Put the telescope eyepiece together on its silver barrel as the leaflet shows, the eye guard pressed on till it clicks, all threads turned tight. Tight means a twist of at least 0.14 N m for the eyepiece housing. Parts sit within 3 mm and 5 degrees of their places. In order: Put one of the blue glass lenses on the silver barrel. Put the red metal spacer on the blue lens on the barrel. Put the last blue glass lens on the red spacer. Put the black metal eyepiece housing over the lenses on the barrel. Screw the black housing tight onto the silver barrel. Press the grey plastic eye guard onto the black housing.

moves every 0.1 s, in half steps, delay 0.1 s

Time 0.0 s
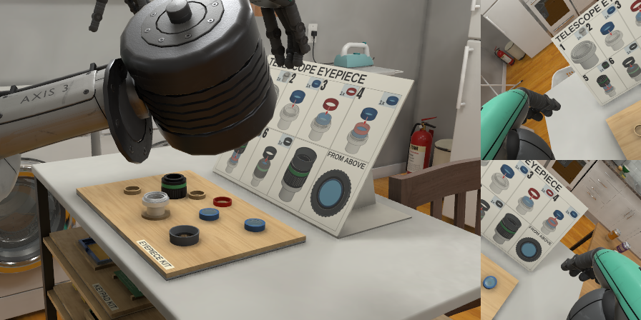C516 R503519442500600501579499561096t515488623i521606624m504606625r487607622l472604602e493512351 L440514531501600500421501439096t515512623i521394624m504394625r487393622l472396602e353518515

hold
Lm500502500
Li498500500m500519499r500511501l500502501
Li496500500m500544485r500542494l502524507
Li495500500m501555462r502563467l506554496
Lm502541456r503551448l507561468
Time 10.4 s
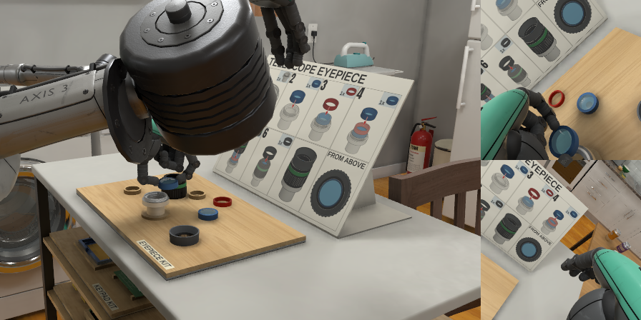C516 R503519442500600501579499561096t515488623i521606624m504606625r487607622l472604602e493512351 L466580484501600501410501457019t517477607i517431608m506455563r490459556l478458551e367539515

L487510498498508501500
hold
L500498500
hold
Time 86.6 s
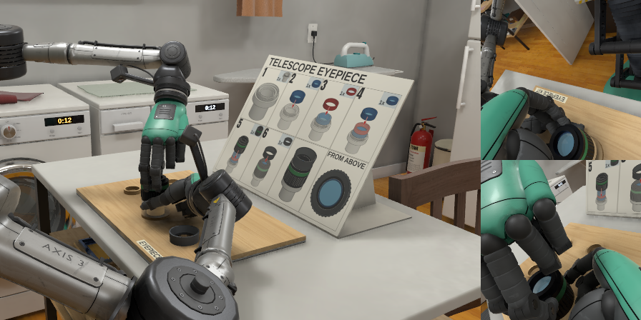C516 R463587482417544535538500592025t515520624i515576625m507545563r490543556l478542551e486570359 L464577482498600500504500600041t516482624i524426626m505427625r490457555l478458550e387527509

L500498500500504500500
L498498501500520500500
L499500498500538500500e531496482
L499500498502548499500
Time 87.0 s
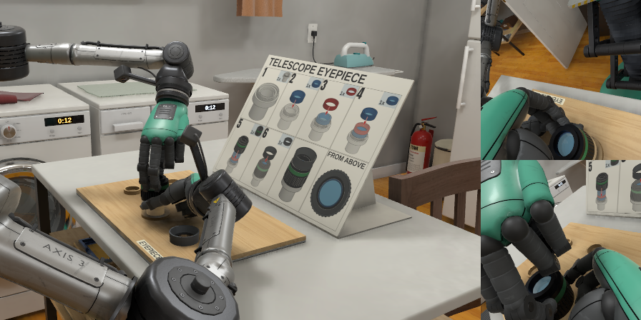C516 R463587482417544535538500592025t516520624i514576625m507545563r490543556l478542551e486570358 L464577482499600501522500598041t517482624i524426626m505427625r490457555l478458550e390527508

L499500498503548501500
L499500498501538502500t497472492m501511496
R500500500500500500500 L498500501500490500500
Lt495472492
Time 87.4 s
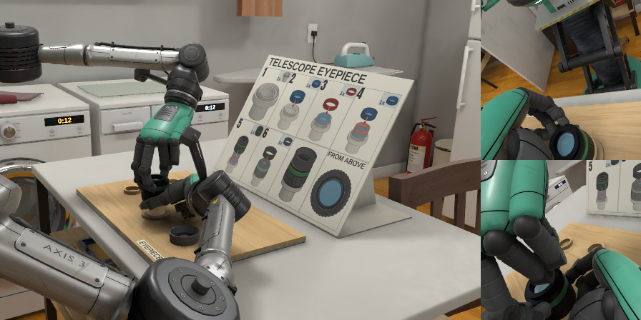C516 R463587482417543535539500592024t516521624i515576625m507545563r490543556l478542551e486570358 L464577482499600501535499594041t516482624i524426626m506427625r490457555l478458550e394528505

R502498499
Lt500473493m501513496
hold
L500498500500506500500
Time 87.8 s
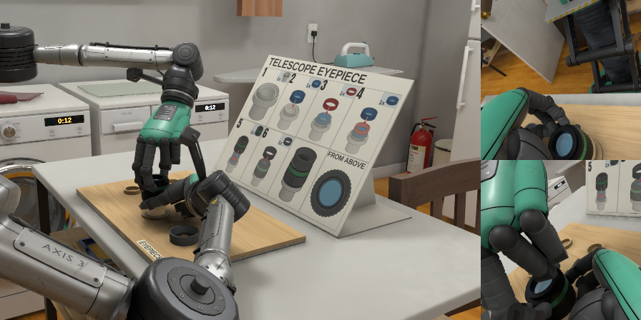C516 R463587482417543535539500592024t516521624i515576625m507545563r490543556l478542551e486570358 L463577482499600501530499595041t513482624i525426626m506426625r490457555l478458550e393528506

L500498500500524500500t502473493
Rt499528491 L499500498502538499500e529494482
L499500498502528499500
hold
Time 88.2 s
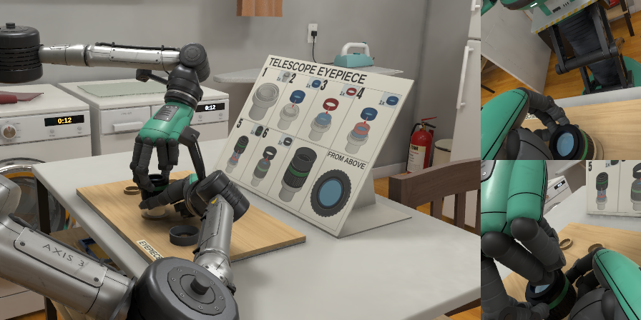C516 R463587482417543535539500592024t516521624i515576625m507545563r490543556l478542551e486570358 L464577482500600502547499588041t517482624i524426626m506427625r490457555l478458550e397527503

hold
R500500500500500500500 L500500500500500500500
Lt497472493
hold
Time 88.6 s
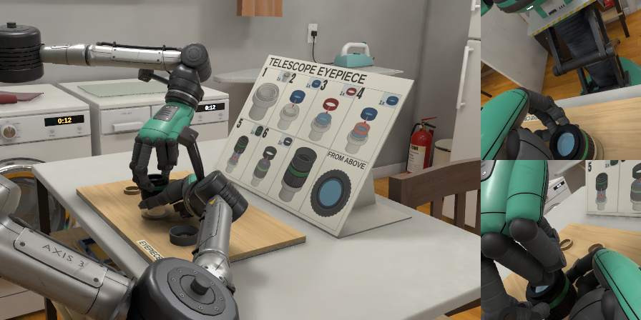C516 R462587482417543536540499592024t516522624i514576625m507545563r490543556l478542551e486570358 L464577482500600502547499588041t517482624i524426626m506427625r490457555l478458550e397527503

hold
hold
R500500500500500500500 L500500500500500500500
Lt496472493m500511497
hold
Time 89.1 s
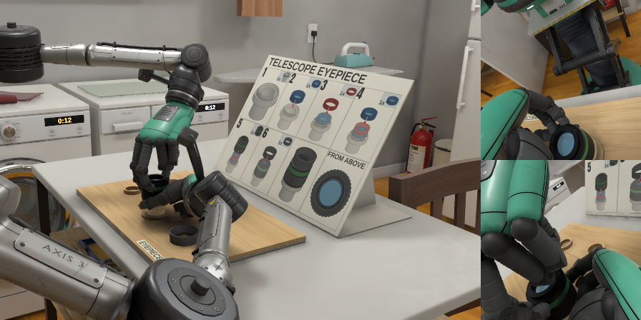C516 R462587482418543537540499592024t516522624i514576625m507545563r490543556l478542551e486570358 L464577482500600501546499589041t516482624i524426626m506427625r490457555l478458550e397527503

hold
R500500500500500500500t498527492i504473493 L500500500500500500500
hold
hold
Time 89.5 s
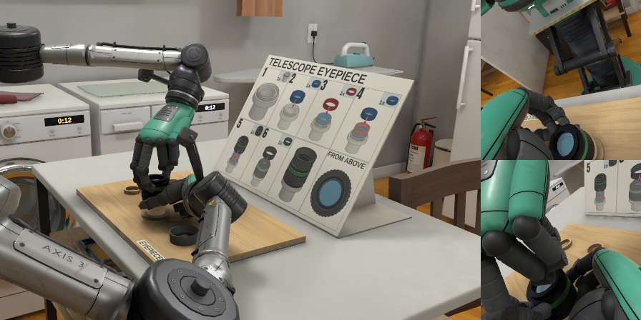C516 R463587482418543537541499591024t516522624i515576625m507545563r490543556l478542551e486570358 L464577482500600501545499589041t516482624i524426626m506427625r490457555l478458550e397527504

hold
R503498501500496500500t498522494i503478495 L498500501500506500500t497477495i498512498m501510498
R506498499498494501500t499509498i501492499 L498498501500508500500t498491499i499505499m500504499
Rt500499500i500501500 Lt500501500i500499500m500499500
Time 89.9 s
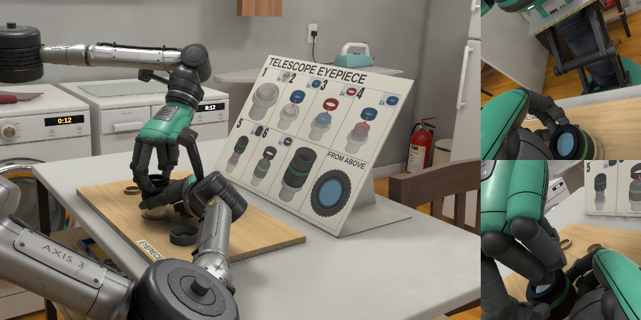C516 R463587482417543536540500592025t516521624i515576625m507545563r490543556l478542551e486570358 L464577482500600501547499588042t516483625i524425626m506427625r490457555l478458550e397527503

R503498498499498498500i500501500 L498500501t500501500
Rt499499500i500501500 Lt500501500i500498500m500498500
R502498499t499499500i500502500 Lt499502500i500498500m500498500
Rt499495500i500504500m500500501r500499501l500500501 Lt499504500i500495500m500495500r500500501l500500501
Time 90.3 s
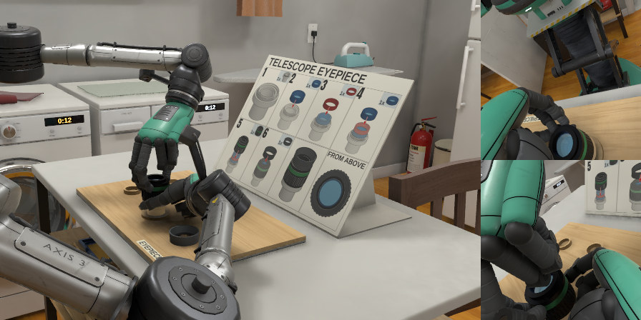C516 R463587482417544535539500592029t516518625i515579626m507545563r490543556l478542551e487569358 L463577482500600501548499588047t516485625i524423626m506424625r490457555l478458550e397527503

R502498499t499488499i500510500m500499505r500498504l500499504 L500496500t499506500i500493500m501491500r500503503l500502504
R512492493t499487499m500498507r500499503l500499503 L499484498t500504500m501494500r500501505l501503504
R525486488t500492500i500505500m500499507r500499506l501498505 L501470497r500501504l501501503
R542476481m500500506r500499505l500500503 L506454490r500500506l501502503
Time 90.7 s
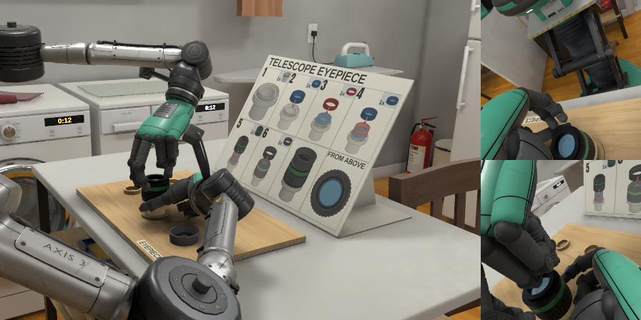C516 R466585481417544535539500592045t515506624i515588626m507543570r490541560l478540555e487569357 L464574482500600501548499588058t515490625i524417626m507417625r490459560l478460554e397526503

R558470477i500499500r500500504l500500503 L516450475l501502503
R575460469t500501500r500500502l500500502 L532474450r500500504l501501503e533486472
R585452464r500500502 L546508426r500500502e545498461
R590444461m499500501 L549536420r500500502e547514457
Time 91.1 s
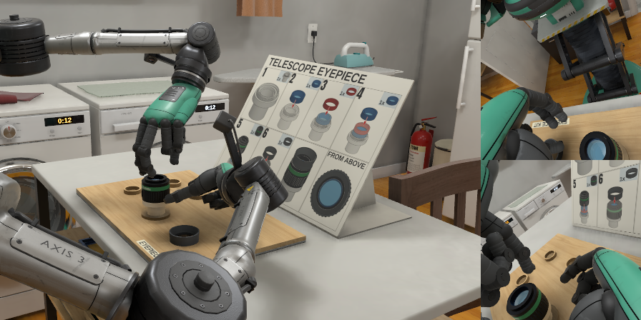C516 R481577475417544535539500592044t515506624i515587626m507544573r490541565l478540558e489565354 L470569472500600501548499588059t515490625i524416626m507417625r490460565l479462558e404524498

R589442462l501500501 L546554426497500499500l500499501e545526458
R585440464503498501500m500500501 L537556443
R582442466l501499501 L527550457l500500501
R569446472500500500500 L515540473l500500501
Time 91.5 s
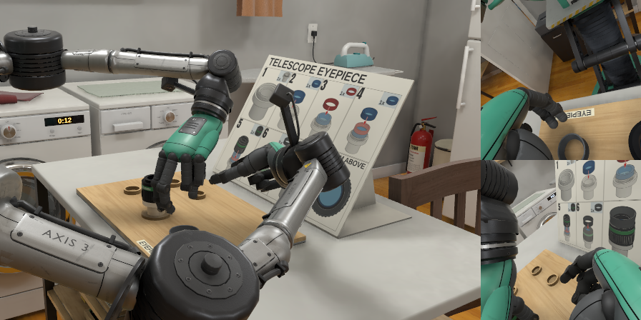C516 R500565467417543535538499592044t515506624i515587626m506544574r490541565l479540559e491559354 L478580459499600500548500588059t515490625i524416626m507417625r490460566l479461559e412529489

R554454478 L508530486
R537464484 L504516495
R524474489
R513486495
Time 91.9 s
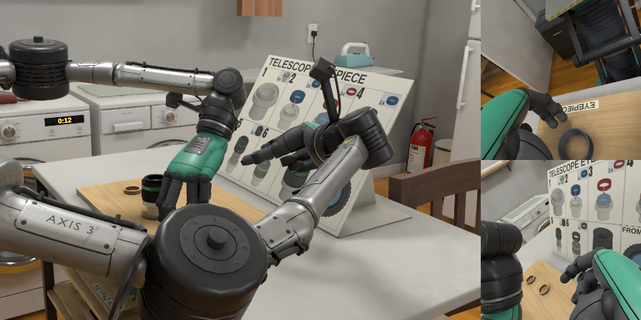C516 R509557463417543535539499592044t515506624i515587626m506544575r490541566l479539560e493555356 L479584458500600500548500588059t515490625i524416626m507417625r490460566l478461560e414532488

R503496498
hold
hold
L496504497
L495510496
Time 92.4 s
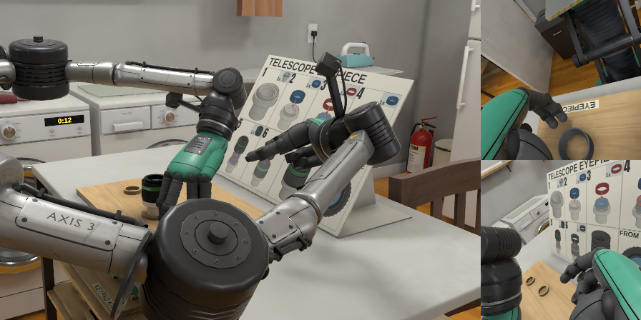C516 R510557463417543535538500592044t515506624i515587626m506544575r490541566l479539560e493554356 L479585457500600500548500588059t515490625i524416626m507417625r490460566l478461560e413532488

L498516497
L499520498
L500520500
L498514501
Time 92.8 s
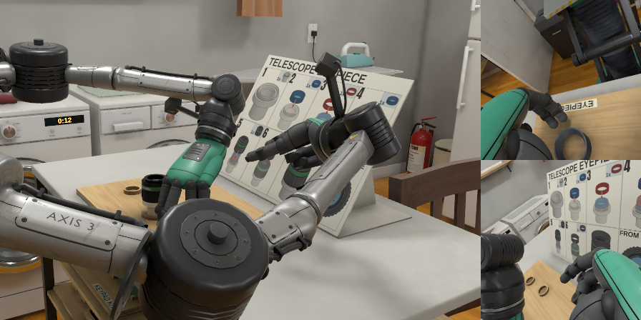C516 R509557463417543535538500592044t515506624i515587626m506544575r490541566l479539560e493554356 L479588457500600500548500588059t515490625i524416626m507417625r490460566l478461560e413534488

L500506500
L500502500
hold
hold
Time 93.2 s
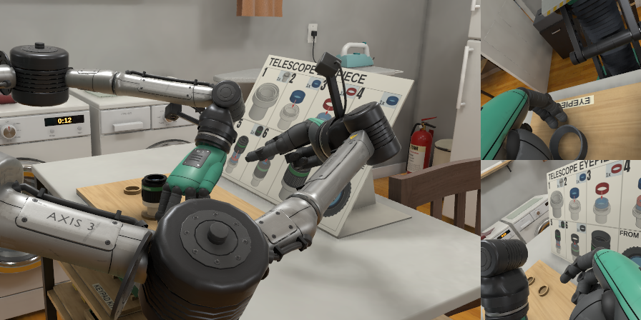C516 R509557463417543535538500592044t515506624i515587626m506544575r490541566l479539560e493554356 L479590457500600500548500588059t515490625i524416626m507417625r490460566l479461560e413534488

Lt500498500i500503500m500503500
Lt500496500i500505500m500505500
Lt500495500m500505500
Li500505500m500505500
Lt499496500i500505500m500505500
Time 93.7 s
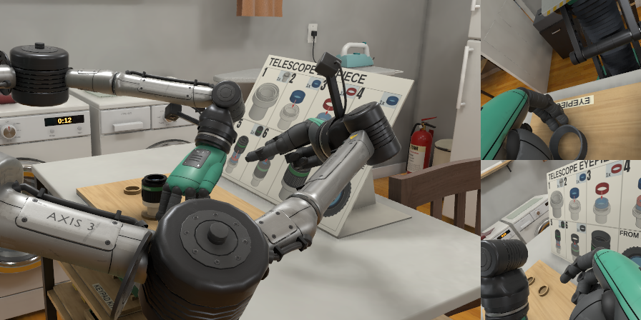C516 R509557463417543535538500592044t515506624i515587626m506544575r490541566l479539560e493554356 L479590457500600500548500588049t516486625i524422626m507422626r490460566l478461560e413534488

Lt499496500i500506500m500505500
Lt500496500i500506500m500506500
Lt500499500i500501500m500501500
Lt501492499i499503499m500503499r500500499l500500499
Lt501485498i499506499m499506498r500500497l501500497
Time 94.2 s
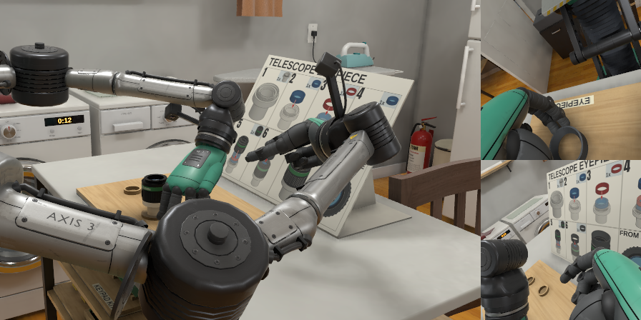C516 R509557463417543535538500592044t515506624i515587626m506544575r490541566l479539560e493554356 L479590457500600500548500588044t515485625i524426626m507426626r490460566l478461560e413534488

L500498500t501481496i499508498m499508497
L498484501r500500497l501499497
L497468502t501481496i499511498m500510497r500500497l501499497e494480506
L491452512t501482497r500500497e489472513
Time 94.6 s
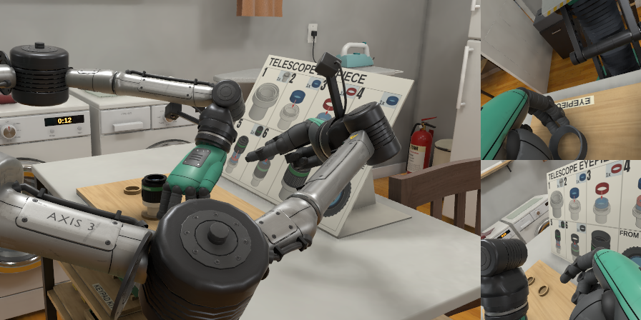C516 R510557463417543535538500592044t515506624i515587626m506544575r490541566l479539560e493554356 L479587457500600500548500588041t515483624i524426625m506426625r490460563l479460556e413532489

L484442525r500500497l500500498e481470520
L474432544e473470529
L463430560m500509498r500499497l500500498e463470537
L455438571e452472541
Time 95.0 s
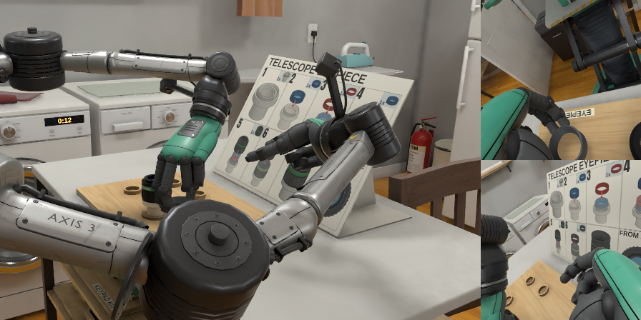C516 R510556463417543535538500592044t515506624i515587626m506544575r490541566l479539560e493554356 L475575464500600500548500588041t515483624i524427625m506427625r490460560l479460554e407526495

L454450574e454476537
L458474567500498500500r500499498l500499499e460488534
L465496556e467500528
L478514535e478506517
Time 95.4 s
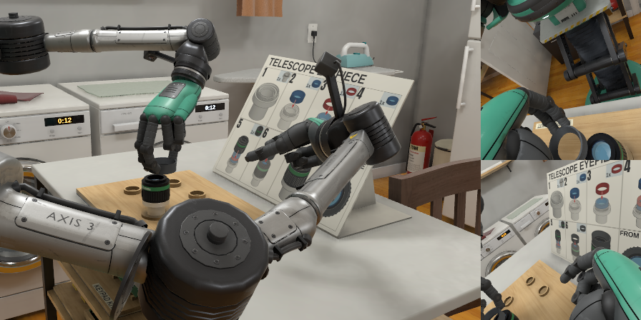C516 R509557463417543535539500592044t515506624i515587626m506544575r490541566l479539560e493554356 L464567480501600500547500588041t515483624i524427625m506427625r490458557l478459552e398523502

L491522517r499499499l500499499
L496516505
hold
L500500500
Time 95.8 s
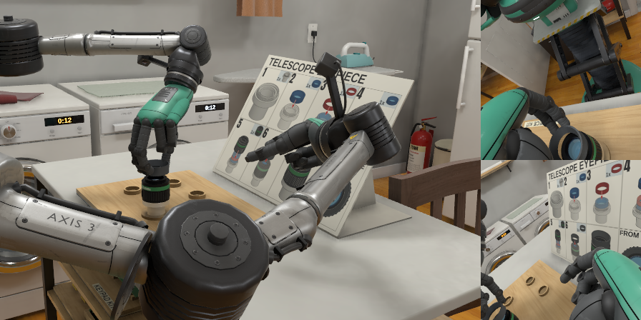C516 R510557463417543535538500592044t515506624i515587626m506544575r490541566l479539560e493554356 L463570483500600500548500588041t515483624i524427625m506427625r490458556l478458551e396524504

L500500500
hold
L501502497
L501504497
L499508498
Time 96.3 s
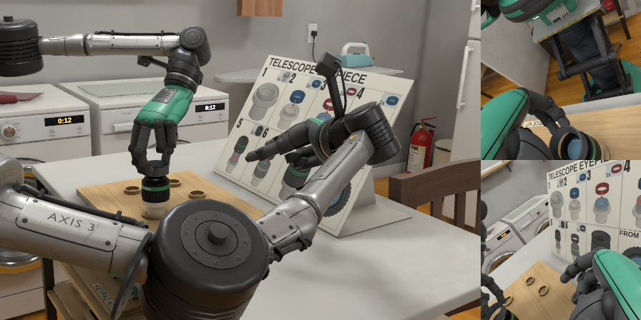C516 R509557463417543535538500592044t515506624i515587626m506544575r490541566l479539560e493554356 L463570482500600500547500588041t515483624i524427625m506427625r490458556l478458551e397525503

L499510498
L500508500
L500504500
L500504500
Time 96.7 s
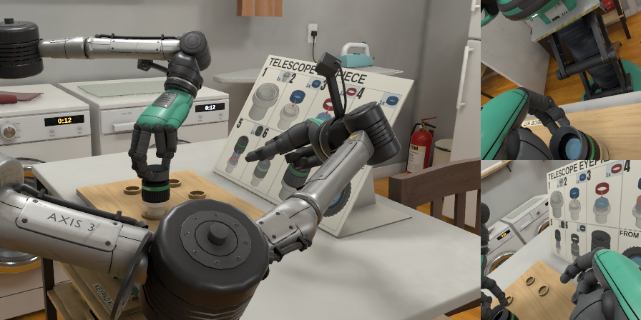C516 R509557463417543535538500592044t515506624i515587626m506544575r490541566l479539560e493554356 L463572482500600500547500588041t515483624i524427625m506427625r490458556l478458551e396525504

L499504498
L500504500
L498504501
L498504501
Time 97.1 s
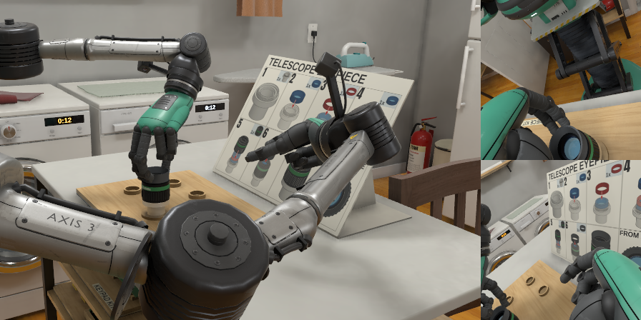C516 R509557463417543535538500592044t515506624i515587626m506544575r490541566l479539560e493554356 L463573482500600500548500588041t515483624i524427625m506427625r490458556l478458551e396526504

L500506500
L500500500
hold
hold
hold
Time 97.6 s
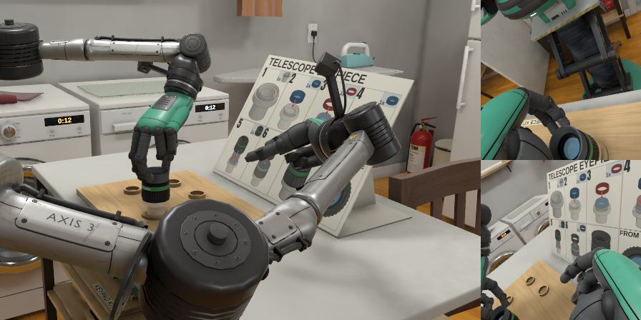C516 R509557463417543535538500592044t515506624i515587626m506544575r490541566l479539560e493554356 L463573482500600500547500588041t515483624i524427625m506427625r490458556l478458551e396526504

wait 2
Lt501476495i498512498m500511497
Lt502463489i497518495m500517494r500500501l500500501
Lt504456484i497522494m499521492
L500504500t504455483i497523493m499522491r500499500
L500506500t505456483l501500500
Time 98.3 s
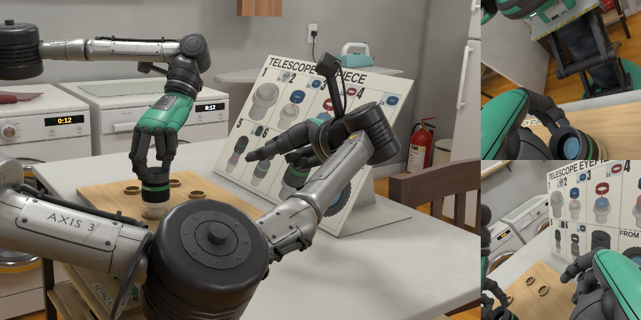C516 R509557463417543535538500592044t515506624i515587626m506544575r490541566l479539560e493554356 L463573482500600500548500588040t514482624i524427625m505427625r490458557l478458552e396526504

L500510500i497524493
L500514500
L500518500
L500522500
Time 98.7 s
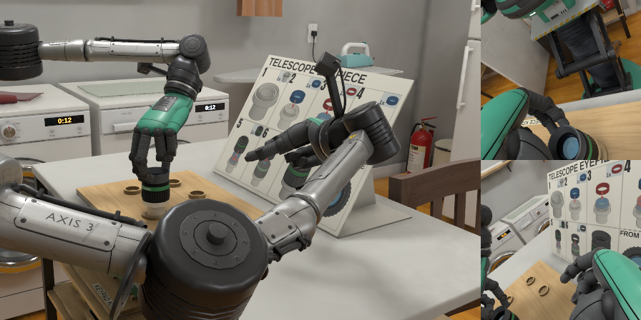C516 R509556462417544535538499592044t515506624i515587626m506544575r490541566l479539560e493554356 L463574482501600500547499588039t514482624i523428625m505428625r490457556l478458551e396526504

L500524500
L500526500
hold
hold
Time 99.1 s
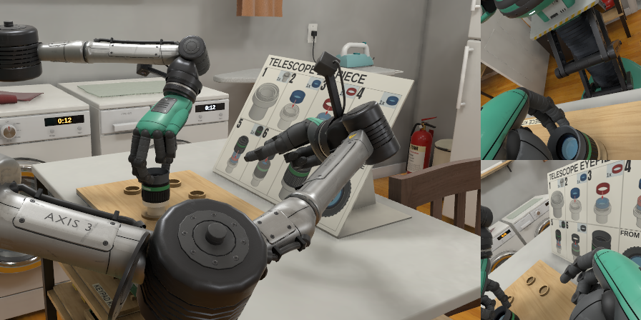C516 R509556462417544535538499592044t515506624i515587626m506544575r490541566l479539560e493554356 L463574482501600500548500588039t514483624i523429625m505429623r490457556l478458551e396527504

hold
L500512500t502476495i499511498m500510498
L500502500500502500500t500499500i500501500m500501500
L500502500t500501500i500499500m500499500
Lt500501500i500498500m500498500
L498502501t500501500i500498500m500498500
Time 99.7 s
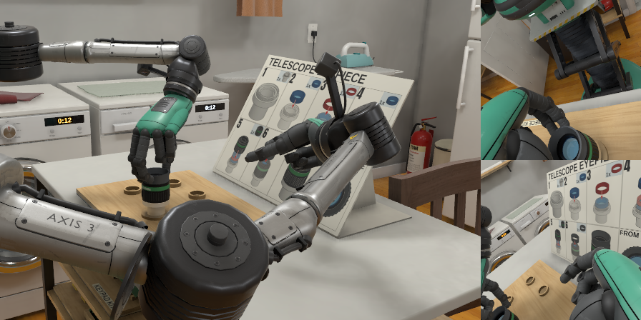C516 R509557463417543535538500592044t515506624i515587626m506544575r490541566l479539560e493555356 L463574482501600500548500587043t514486624i524427625m505428624r490457556l478458551e396527504

Lt500501500i500498500m500498500
Lt500506499i500492500m500491500r500502503l500502502
L500496500t501507500i500489500m501489501r500501504l500501503
L500486500500498500500t501505500r500502506l501503504
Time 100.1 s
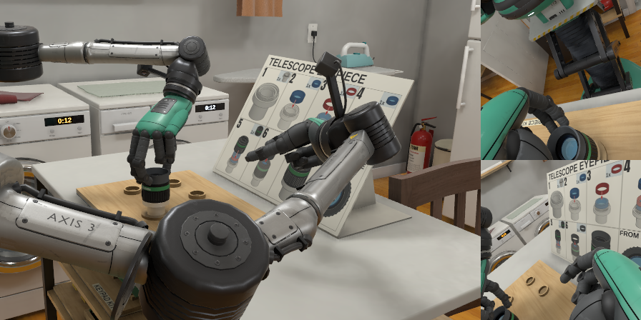C516 R509556463417544535538500592044t515506624i515587626m506544575r490541566l479539560e493554356 L463574482501600500548500588053t514489624i524422625m505421624r490458558l478459553e396527504

L500474500r500501503l501501505
L497458502r500500502
L493446504t500499500r500500502l500500503e493472499
L479434512e481468506
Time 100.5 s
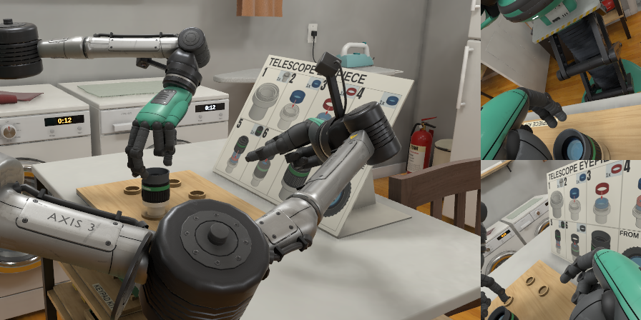C516 R510557463417543535538500592044t515506624i515587626m506544575r490541566l479539560e493554356 L463568482501600500548500588063t515493624i524415625m506415625r490459563l479461558e395523504

L465428520r500500502e468472513
L453432527r500500502e461472517
L449438528
L452448525r500501501
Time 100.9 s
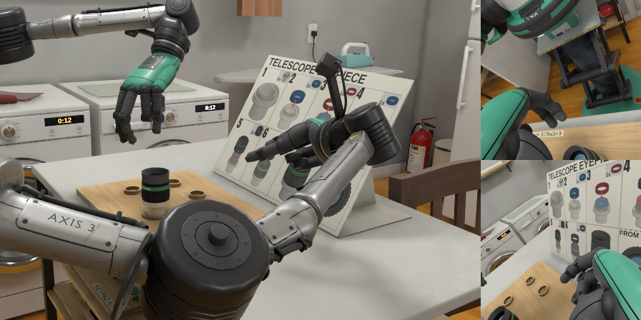C516 R509556463417543535538500592044t515506624i515587626m506544575r490541566l479539560e493554356 L453551488502600500548499588062t515492624i524415625m506415625r490459565l478461559e387517507

L461460520
L472470516
L481480511
L491490505
